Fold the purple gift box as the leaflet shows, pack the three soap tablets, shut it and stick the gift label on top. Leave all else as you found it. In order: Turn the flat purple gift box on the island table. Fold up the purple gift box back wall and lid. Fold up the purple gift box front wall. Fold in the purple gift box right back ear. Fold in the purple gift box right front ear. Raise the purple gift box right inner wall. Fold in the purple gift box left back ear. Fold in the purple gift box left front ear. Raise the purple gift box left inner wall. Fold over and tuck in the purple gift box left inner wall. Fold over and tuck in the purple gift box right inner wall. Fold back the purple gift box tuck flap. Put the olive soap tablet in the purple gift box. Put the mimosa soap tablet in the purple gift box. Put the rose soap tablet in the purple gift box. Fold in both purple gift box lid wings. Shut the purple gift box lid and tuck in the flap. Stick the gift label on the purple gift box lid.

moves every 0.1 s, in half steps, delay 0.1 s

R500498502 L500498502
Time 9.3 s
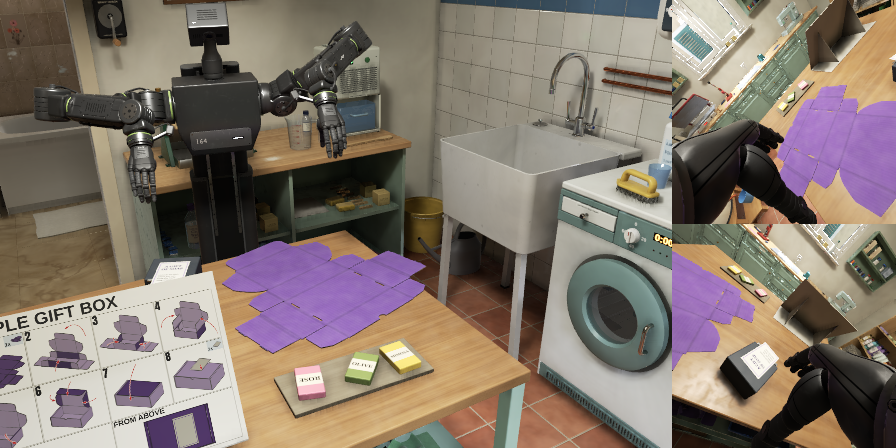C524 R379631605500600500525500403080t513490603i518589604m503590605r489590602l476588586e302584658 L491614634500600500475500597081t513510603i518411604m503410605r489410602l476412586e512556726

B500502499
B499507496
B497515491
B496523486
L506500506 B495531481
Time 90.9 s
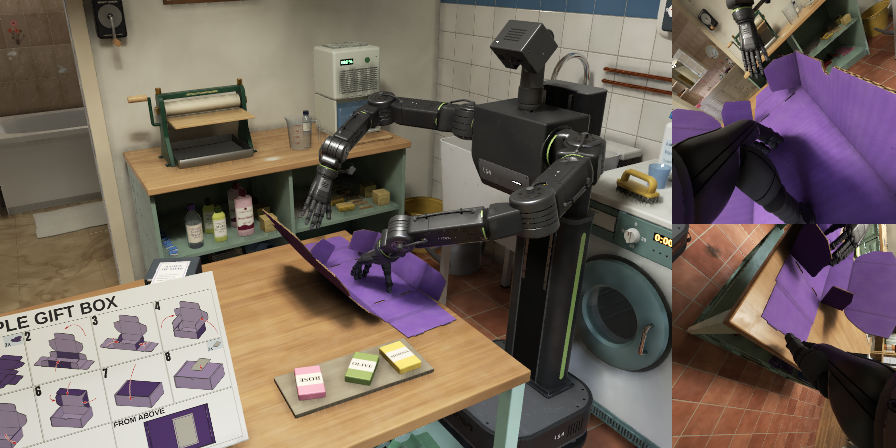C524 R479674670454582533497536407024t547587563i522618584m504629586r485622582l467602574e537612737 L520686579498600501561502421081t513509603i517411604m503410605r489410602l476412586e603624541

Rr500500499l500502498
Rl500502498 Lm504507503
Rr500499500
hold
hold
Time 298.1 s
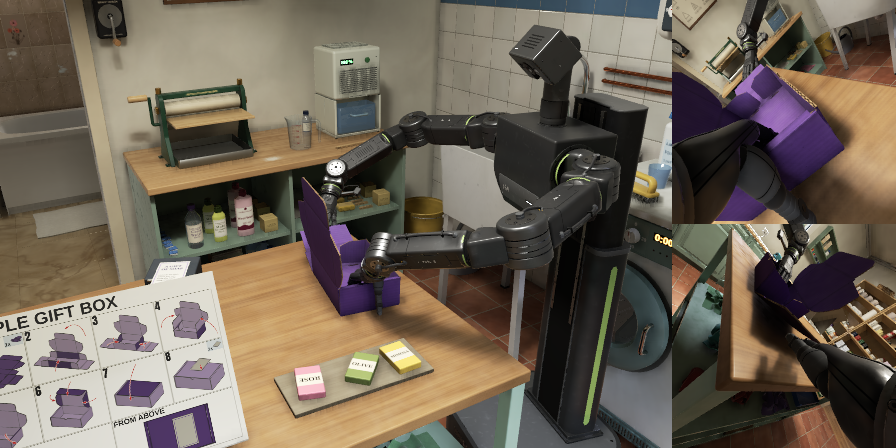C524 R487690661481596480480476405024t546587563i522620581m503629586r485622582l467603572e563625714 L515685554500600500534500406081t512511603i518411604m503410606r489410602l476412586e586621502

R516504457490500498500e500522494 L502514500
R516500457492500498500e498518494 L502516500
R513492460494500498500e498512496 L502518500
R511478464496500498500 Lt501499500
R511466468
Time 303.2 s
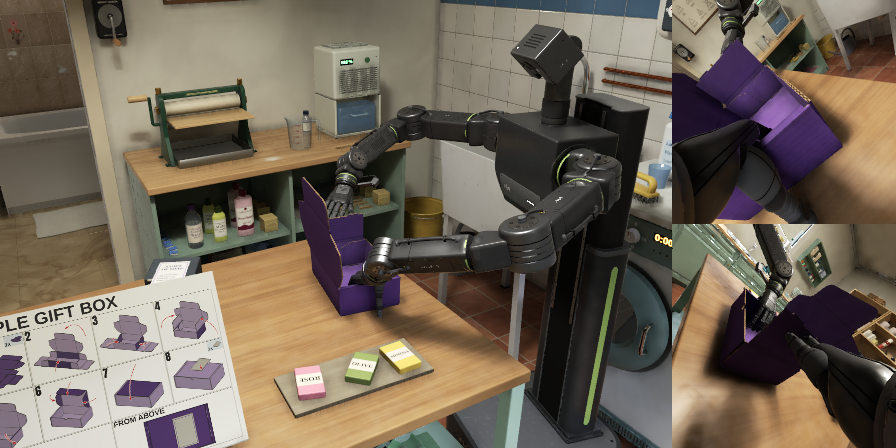C524 R499668625483595474479470407025t547587563i523622578m503629586r485622582l467603572e559618711 L515686554498600503534504406081t513510603i518411604m503410605r489410602l476412586e586623501

Ri500499502
Ri500499502
Ri500499502
Ri501499502
hold
Ri501500501
Ri501499502
Lm500500501
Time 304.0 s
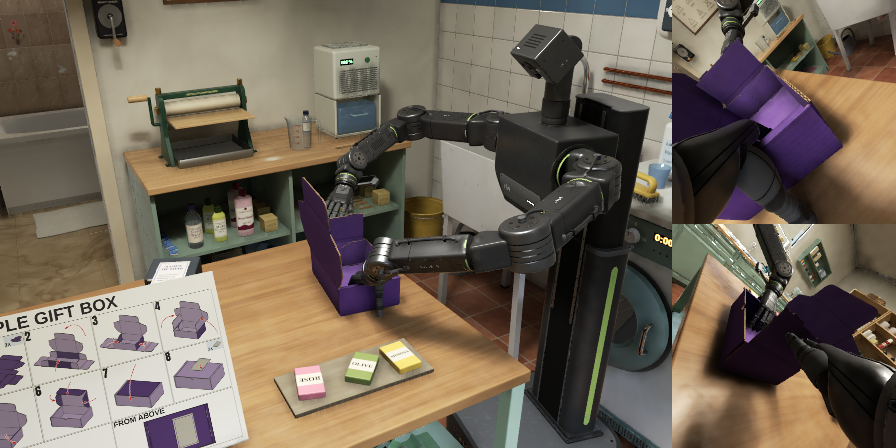C524 R499668625483595474479470407025t547587563i523621581m503629586r485622582l467603572e559618711 L515686554498600503534504406081t513510603i518411604m503410605r489410602l476412586e586623501

hold
Ri500499501
hold
Rt507495502i499496504m500499501
Rt518476515i498492509m500490509r501496504l500499501
Rt513451530i496479517m500480514r502488511l502496505
Rt488430538i497478516m500474514r503479515l505493508
Rt453428528i498479512m500478510r503474515l508488511
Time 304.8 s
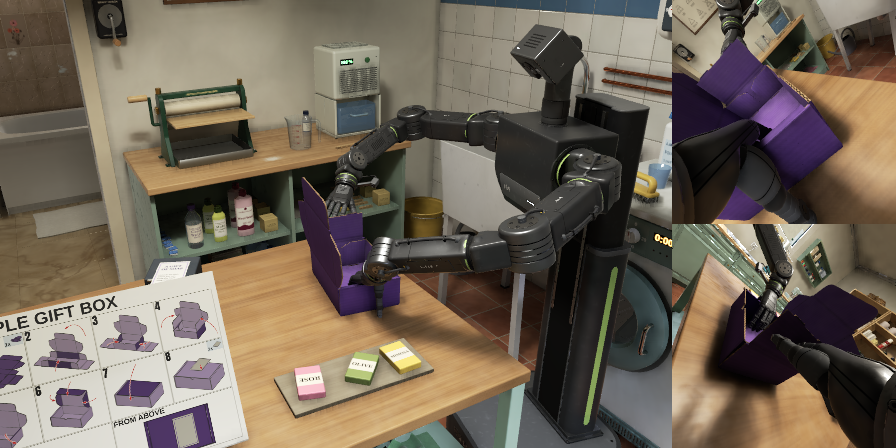C524 R499668625483595474479470407036t563566577i520610592m503619594r486617587l467602573e559618711 L515686554498600503534503406081t513510603i518411604m503410605r489410602l476412586e586623501

Rt456449513m500485506l507491508
Rt471476501i499493503m500488503r501490504l504495504
Rt491487497r501496502l502496503
Rt493493498
Rr500499500
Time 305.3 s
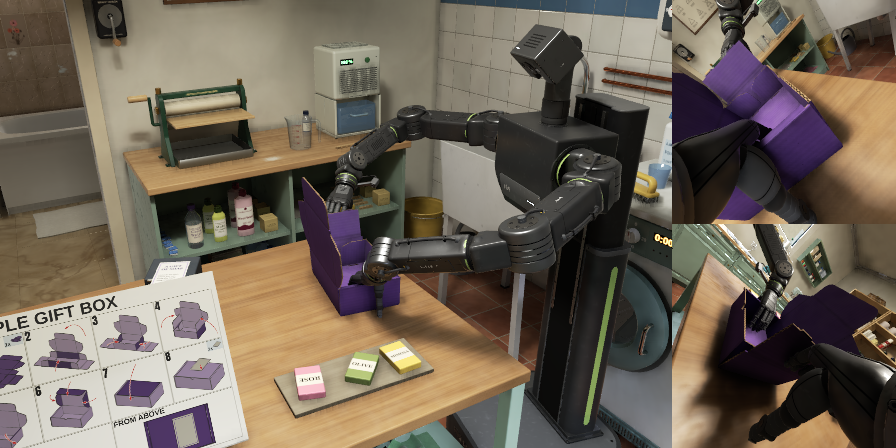C524 R499668625483595474479470407080t518494605i517588605m503591605r489591602l475590585e559618711 L515686554498600503534503406081t513510603i518411604m503410605r489410602l476412586e586623501

R500500498498498500500t496504501i501497501m500498500r500498500l501498501
R496500490494488496500t499504501i501496500m500494500r500495500l500496502
R493500476486472493500t500504501r500495500
R491500464480460489500t500503501i500499500m500499500r500495500
R492500458474456489500t500513501i500496501m500498500r500498500l500499501
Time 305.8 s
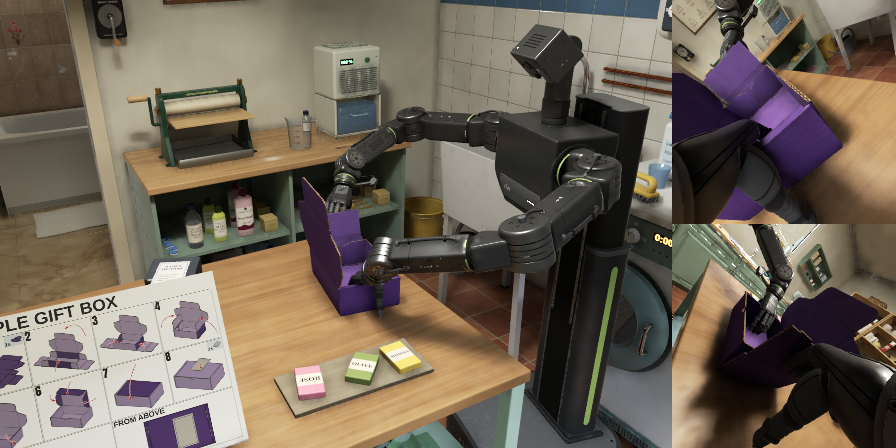C524 R499668624486595471484469406077t513494604i518583605m503585605r490586602l476585587e558620710 L515686554498600503534503406081t513510603i518411604m503410605r489410602l476412586e586623501

R496498460482462493500t500501500i500501500l501498501 Lm500499501
R499494464492474498500l501499501e472510459
R501494468504484502500i500504499
R503496472510490506500i500505499
R505498474514494507500
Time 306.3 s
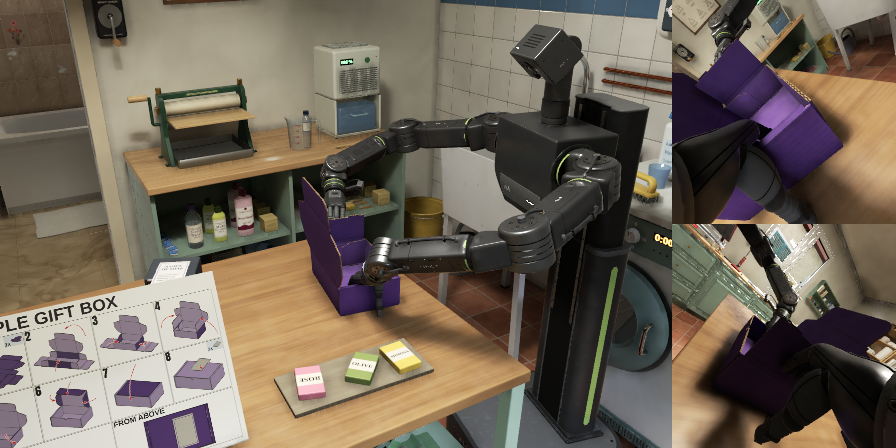C524 R498668617498592460504460408071t513496605i517578606m503583605r490584602l477583588e552625701 L515686554498600503534503406081t513510603i518411604m503410605r489410602l476412586e586623501

R507502474516494507500i501510498 L502516500494500496500
R507508474516494507500i501512497
R505510474516494507500i501513497
R505514476516494507500i502513497 Lt499500500m500498501
R503516480516494507500i502509497
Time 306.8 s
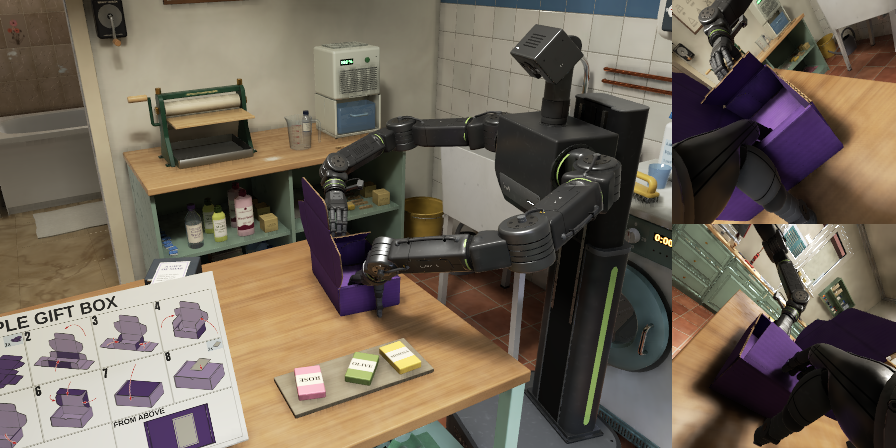C524 R499668613496595468510468406074t513495605i517582605m503583605r490584602l477583588e549623698 L515686555498600503534503406081t513510603i518411604m503411605r489410602l476412586e586623502

R501516484518490501500
R499518486518486495500i500498501
R498514488514486493500i499494503m500502501 L502514500
Ri499493502
R498506498506496498500m501502501 Lm500499502
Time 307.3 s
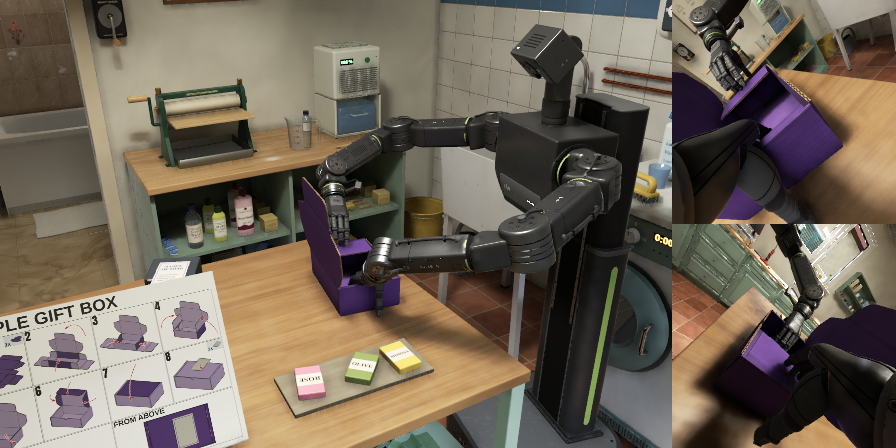C524 R499670609498597477517478404077t513495605i518588604m503582605r490584602l477583588e546622692 L515687554498600503534503406081t512510603i518411604m504410605r489410602l476412586e586623502

hold
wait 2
Lm499500501
Rm500499500
hold
hold
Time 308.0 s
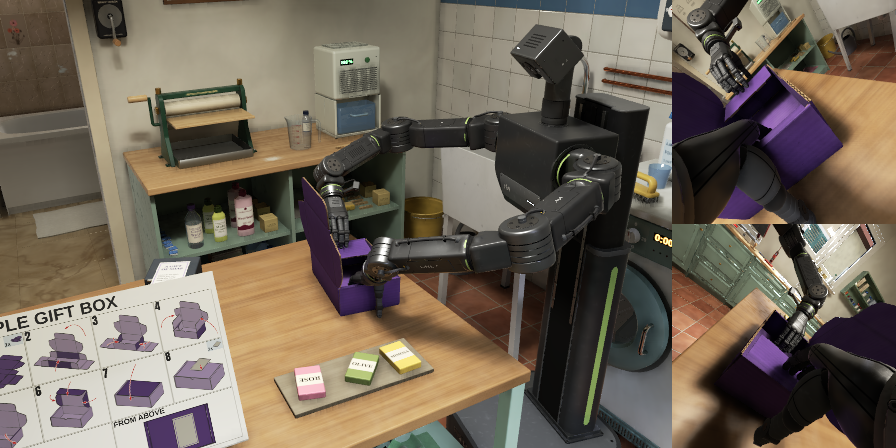C524 R499671609499598479519480404076t513495605i518583605m504584606r490584602l477583588e545622690 L515686554498600503534503406081t512510603i518411604m504410605r489410602l476412586e586623501

hold
Rm500498500
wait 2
R501500484506496498500t500504500i500493500m500495500r500495500l500498501
R503498468510492496500
R504506456514490497500t500504500i500494500m500495500r500495500l500497501
R504516454514490499500t500504499i500493500m500494500r500495500l500497502
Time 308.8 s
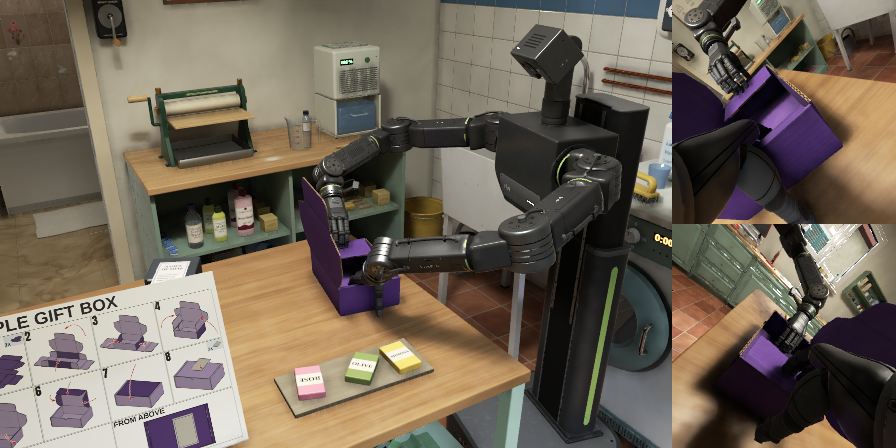C524 R499670607500598481520481404068t513498605i518578605m503580605r490580602l477582589e544621688 L515686554498600503534503406081t512510603i518411604m503410605r489410602l476412586e586623502

R503524464512490500500t500504500i500493501r500495500e480496447
R501526474512490500500t500505500i500494501m500495501r500495500l500495502
R499526486510490502500t500506500i500495500m500495500r500495500l500495501
R496526492510490502500i500496500m500495500r500495500l500495501
R496526498510492500500t500504500i500500499m500495500r500495500l500496500
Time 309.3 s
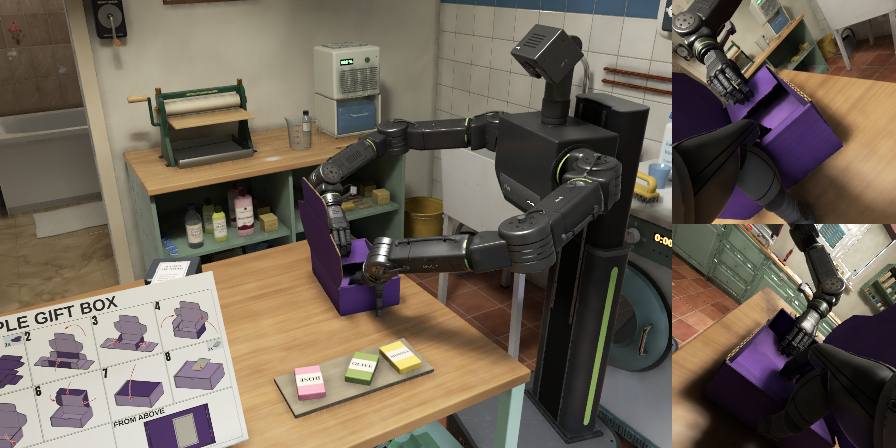C524 R500674601502599489527489404053t513505605i518569606m504573605r490573602l477575592e541620678 L515686554498600503534503406081t512510603i518411604m504410605r489410602l476412586e586623502

R496526502510494498500t500505500i500501500m500495500r500495500l499499499
R496524506508496498500t500505500m499500500r500495500l499501499
R496524506508498498500t500505500m500501500r500495500l499502498 Lm499501501
R496520508506500498500t500507500i500495500m500498500l499499498 Lm499501502
R498518508506500496500m500496500r500499500l500496498
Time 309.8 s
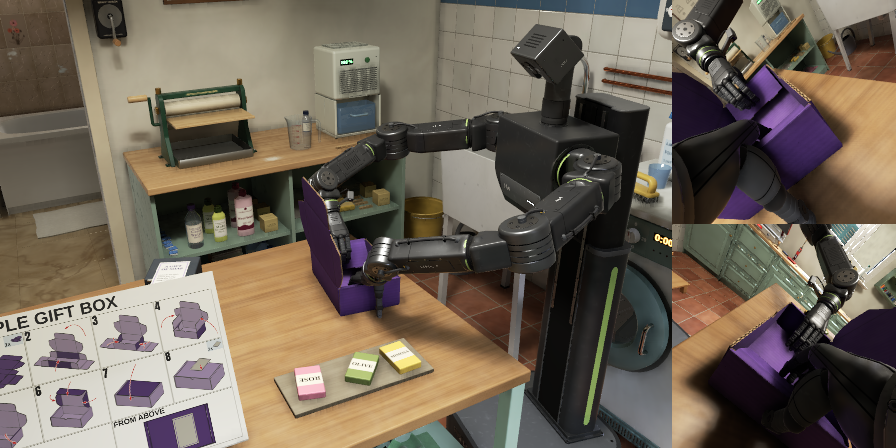C524 R499678601503600495531494405045t513511604i518569605m503569605r490565602l477569593e540622674 L515686554498600503534503406081t512510603i518411604m503410605r489410602l476412586e586623502

R498514506t500506500i500495500r500499500l500495499
R498510506504500498500t500506499i500495500m500496500r500498500l500495500
R498508506504500498500t500506499i500495500l500496500
Rt500507499i500495500m500496500r500498500l500497500
R498504506504500498500t500508499i500494499m500496500l500497500 Lm499501501
